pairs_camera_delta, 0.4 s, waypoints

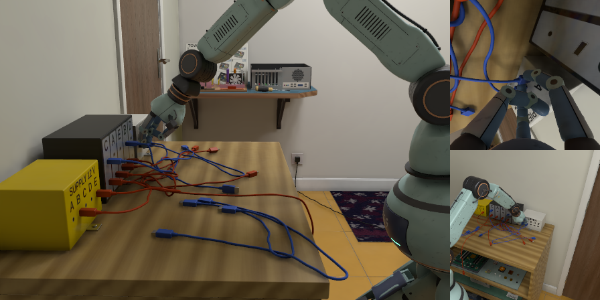R -211 -22 1168, -57 74 35, -78 -62 6, 21, tips 0 28 102, 13 -3 146, -14 1 148. Base. Camera 1160, -1 -96 -26

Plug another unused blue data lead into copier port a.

position x=+2 y=+2 z=-1 rotation rx=-0.1 ry=-0.1 rz=+0.0 grip=-15 thumb thumb_x=+0 thumb_y=+0 thumb_z=+0 index index_x=-13 index_y=+4 index_z=-4 middle middle_x=+14 middle_y=+1 middle_z=-5 | base forward=+0 left=+0 turn_left=+0.0
